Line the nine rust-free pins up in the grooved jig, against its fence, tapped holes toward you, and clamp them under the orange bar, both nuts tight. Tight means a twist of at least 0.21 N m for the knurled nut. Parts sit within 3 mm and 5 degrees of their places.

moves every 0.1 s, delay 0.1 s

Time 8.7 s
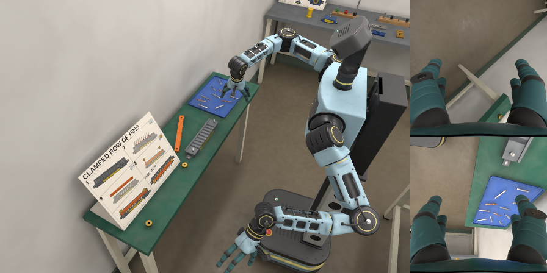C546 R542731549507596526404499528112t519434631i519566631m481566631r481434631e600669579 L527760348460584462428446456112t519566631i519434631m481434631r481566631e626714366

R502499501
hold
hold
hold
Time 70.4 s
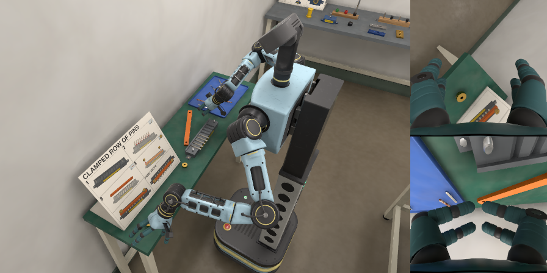C546 R502762561453579539436500424008t519488609i519512609m481512609r481488609e578691589 L449760372454584471421446470112t519566631i519434631m481434631r481566631e549713371

R515503586500513499500
R515503587496513495500
R514504587492514493500
R514506586489514492500
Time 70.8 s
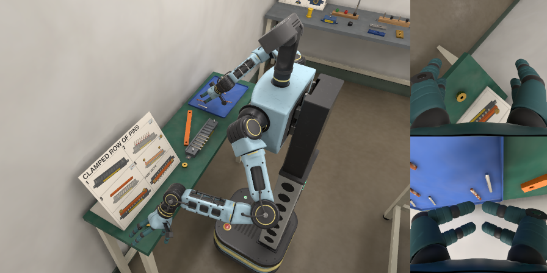C546 R507763588458578547426500433008t519488609i519512609m481512609r481488609e591686592 L449760372454584471421446470112t519566631i519434631m481434631r481566631e549713371

R514507586488513491500
R513509581489512493500e498494501
R512511574492511495500
R510512558495509497500
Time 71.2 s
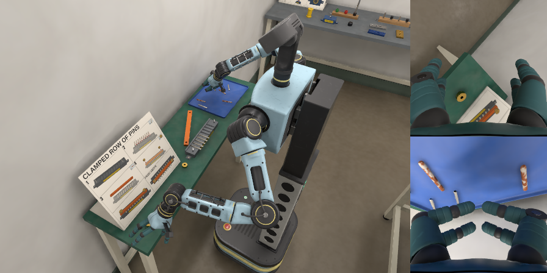C546 R511766615473587542417500445008t519488609i519512609m481512609r481488609e595684593 L449760372454584471421446470112t519566631i519434631m481434631r481566631e549713371

R508513540497507499500
R505511523
R503507510500502500500
hold
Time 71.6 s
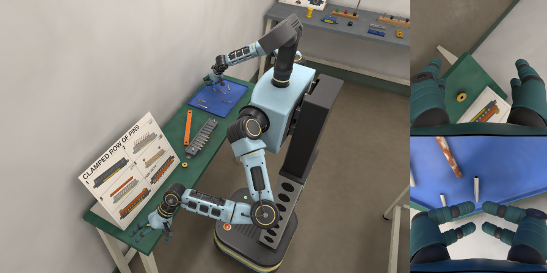C546 R514771631478589539412500452008t519488609i519512609m481512609r481488609e592685593 L450760372454584471421446470112t519566631i519434631m481434631r481566631e549714371

hold
hold
R500501500
R498510503500502500500
